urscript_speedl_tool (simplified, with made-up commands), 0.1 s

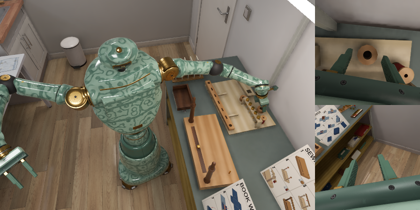R -531 780 268, 63 53 -56, -66 0 -75, 46. L 640 1114 845, 34 94 1, 2 0 -100, 66. Base. Camera 1173, -3 79 62, 100 4 0

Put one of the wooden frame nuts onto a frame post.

right: speedl(in_tool([0.000, 0.000, 0.000, 0.00, 0.00, 0.00]), a=5)
right: rq_move(147)
left: speedl(in_tool([-0.001, -0.003, 0.023, 0.00, 0.00, 0.00]), a=5)
left: rq_move(102)
set_base([0.000, 0.000, 0.00])
